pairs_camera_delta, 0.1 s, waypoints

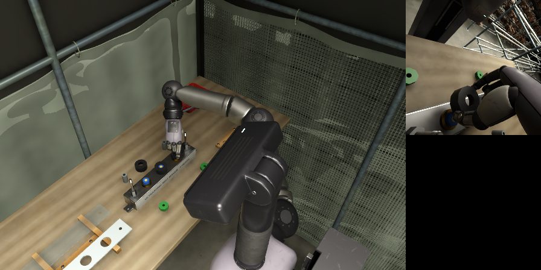R -82 53 1194, 1 71 71, -1 71 -71, 24, tips 13 14 104, 13 63 105, 5 38 53, -8 35 48. Base. Camera 977, -1 -71 -71

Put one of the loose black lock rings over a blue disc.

position x=-12 y=-10 z=+16 rotation rx=-0.2 ry=-11.3 rz=-11.3 grip=-15 thumb thumb_x=+2 thumb_y=+18 thumb_z=-4 index index_x=+2 index_y=-17 index_z=-4 middle middle_x=+0 middle_y=+0 middle_z=+0 ring ring_x=-1 ring_y=+1 ring_z=-1 | base forward=+0 left=+0 turn_left=+0.0
